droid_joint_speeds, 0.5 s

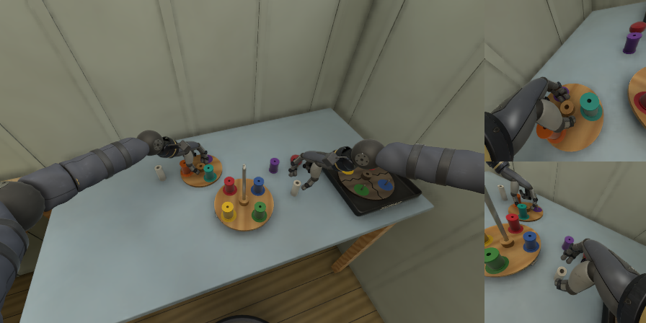R joints 84 55 -110 98 92 -24 20, 545 -180 82, -15 32 -93, 91 42 0, 42, tips 15 18 125, 23 75 126, 6 75 125, -10 40 66, -21 39 59. L joints 63 37 -82 68 86 -35 9, 648 154 27, -12 -29 -95, -93 37 0, 38, tips 15 -20 125, 24 -73 125, 6 -73 125, -10 -40 66, -21 -40 60. Torso joints 719. Base. Head 0 48. Camera 129 0 629, 67 0 -74, 0 -100 0

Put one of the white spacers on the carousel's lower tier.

[-0.12, -0.05, 0.00, -0.09, 0.00, 0.09, -0.06, 0.60, 0.001, 0.001, -0.001, 0.002, -0.002, -0.001, 0.002, -0.005, 0.000, 0.000, 0.000, 0.001, 0.000, 0.000, 0.000, 0.00, 0.00, 0.00, 0.00, 0.00, 0.00, 0.00, 0.61, 0.000, 0.000, 0.000, 0.000, 0.000, 0.000, 0.000, 0.000, 0.000, 0.000, 0.000, 0.000, 0.000, 0.000, 0.000, 0.000, 0.000, 0.000, 0.000, 0.00, 0.00]
